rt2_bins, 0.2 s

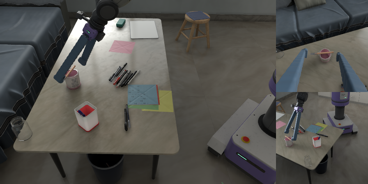R 796 -857 605, 28 -46 -84, -92 -37 -11, 162. Camera 1172 7 1264, -52 -53 -68, -72 70 1

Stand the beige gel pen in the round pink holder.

0 133 134 137 136 115 101 90
